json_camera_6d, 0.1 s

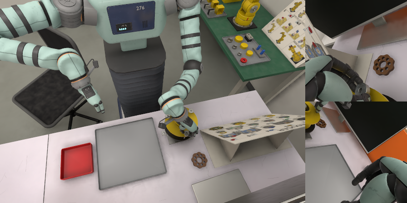R -211 23 664, -1 51 86, 55 72 -42, 20, tips 13 17 104, 13 62 106, 6 37 62. L 149 137 725, 0 51 86, -91 -35 21, 16, tips 15 -25 104, 17 -55 105, 3 -52 105. Base. Camera 832, 1 -50 -86
{"right": {"position": [-0.211, 0.023, 0.664], "rotation": [0.833, -0.474, 0.286, 0.553, 0.718, -0.421], "gripper": 0.020, "thumb": [0.013, 0.017, 0.104], "index": [0.013, 0.062, 0.106], "middle": [0.006, 0.037, 0.062]}, "left": {"position": [0.149, 0.137, 0.725], "rotation": [-0.410, 0.787, -0.461, -0.912, -0.353, 0.208], "gripper": 0.016, "thumb": [0.015, -0.025, 0.104], "index": [0.017, -0.055, 0.105], "middle": [0.003, -0.052, 0.105]}, "base": [0.000, 0.000, 0.000]}

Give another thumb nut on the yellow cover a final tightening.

{"right": {"position": [-0.211, 0.024, 0.664], "rotation": [0.833, -0.473, 0.286, 0.553, 0.719, -0.421], "gripper": 0.020, "thumb": [0.013, 0.017, 0.104], "index": [0.013, 0.062, 0.106], "middle": [0.006, 0.037, 0.062]}, "left": {"position": [0.149, 0.138, 0.726], "rotation": [-0.556, 0.719, -0.416, -0.831, -0.484, 0.274], "gripper": 0.001, "thumb": [0.015, -0.045, 0.096], "index": [0.017, -0.041, 0.100], "middle": [0.003, -0.046, 0.102]}, "base": [0.000, 0.000, 0.000]}
